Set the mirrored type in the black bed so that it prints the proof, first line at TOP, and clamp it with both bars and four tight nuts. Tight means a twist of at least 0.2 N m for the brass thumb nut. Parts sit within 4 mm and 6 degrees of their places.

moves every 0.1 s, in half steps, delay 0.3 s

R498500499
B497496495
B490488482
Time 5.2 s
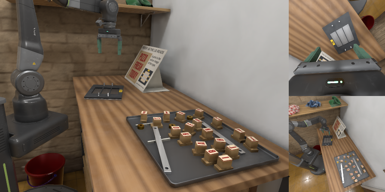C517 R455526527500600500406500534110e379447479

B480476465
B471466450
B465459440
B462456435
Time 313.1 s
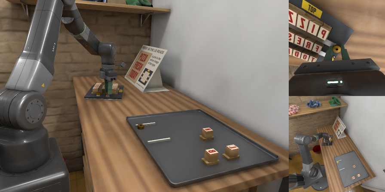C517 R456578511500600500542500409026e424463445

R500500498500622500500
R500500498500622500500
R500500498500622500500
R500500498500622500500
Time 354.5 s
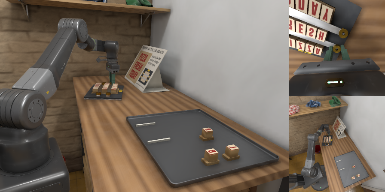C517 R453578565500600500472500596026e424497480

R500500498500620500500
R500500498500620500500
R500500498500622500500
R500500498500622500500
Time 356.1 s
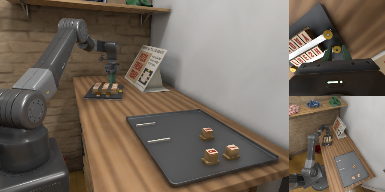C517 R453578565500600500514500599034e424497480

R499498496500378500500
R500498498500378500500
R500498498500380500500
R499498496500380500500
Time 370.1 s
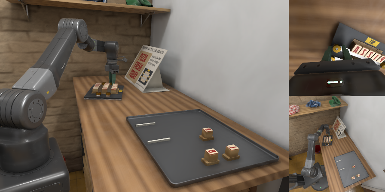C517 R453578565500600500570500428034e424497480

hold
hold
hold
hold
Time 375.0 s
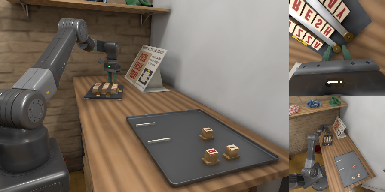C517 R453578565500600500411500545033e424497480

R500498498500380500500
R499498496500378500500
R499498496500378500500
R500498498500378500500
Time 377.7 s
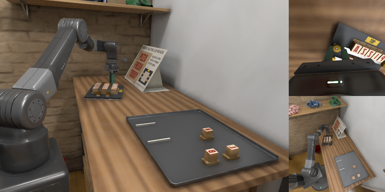C517 R453578565500600500533500406025e424497480

R500498498500542500500
R500498498500542500500
R501498498500540500500
R501498498500540500500
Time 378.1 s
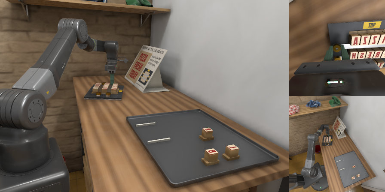C517 R453578565500600500501500400025e424497480

R500498498500542500500
R500498498500542500500
R500498498500542500500
R499498496500548500500
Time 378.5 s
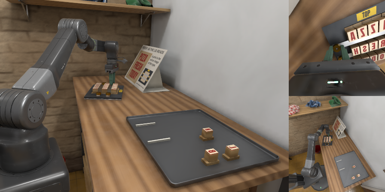C517 R453578565500600500472500404025e424497480

R499498496500574500500
R500498498500482500500
hold
hold
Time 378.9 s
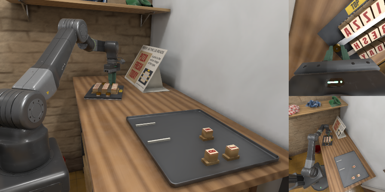C517 R453578565500600500441500420025e424497480

hold
hold
R501498498502548500500
R501498496502598500500
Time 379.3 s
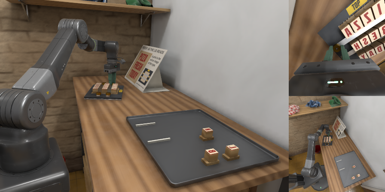C517 R453578565500600499452499412025e424497480

R501498496502620500500
R499498496500622500500
R499498496500622500500
R500498498500622500500
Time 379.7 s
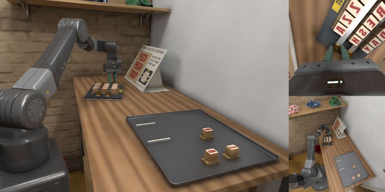C517 R453578565500600501413500451025e424496479

R500496498500622500500
R500496498500622500500
R500498498500622500500
R499498496500620500500
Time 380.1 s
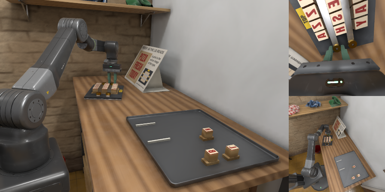C517 R453578565500600500407500536027e424497480

R499498496502622500500
R500498498502614500500
R500498498500572500500
R500498498500528500500
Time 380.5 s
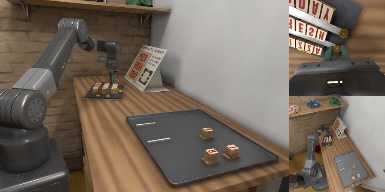C517 R453578565500600500469500595026e424496480

hold
hold
R500498498500500500510
hold
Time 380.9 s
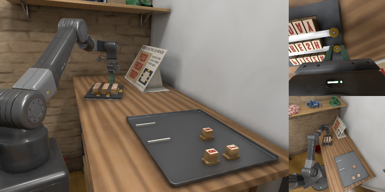C517 R453578565500600500501500600025e424497480

hold
hold
R499494496500500500505
R499474496
R499452496502500500530
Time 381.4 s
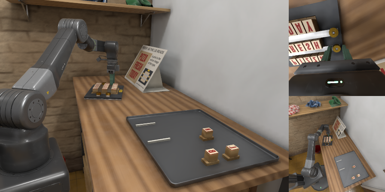C517 R453578565500600500501500600040e424497480

R498430490
R496416482
R492412467
R488418451
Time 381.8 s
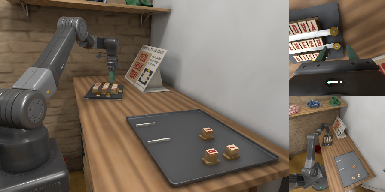C517 R453570565501600500501500600070e423493478

R486428440
R485438438
R487454447
R491470463
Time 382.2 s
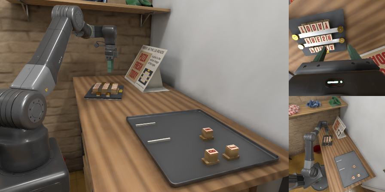C517 R451552556501600501501499600070e422481468

R495486481
R498494492
hold
hold
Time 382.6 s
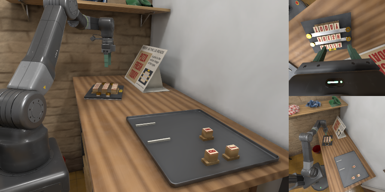C517 R449546548501600501501499600070e420473460

R500498498
hold
hold
hold
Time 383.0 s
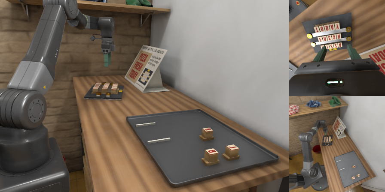C517 R449546548501600500501500600070e420473460

hold
hold
hold
hold
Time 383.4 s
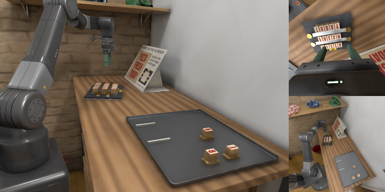C517 R449546548501600500501500600070e420474460

done
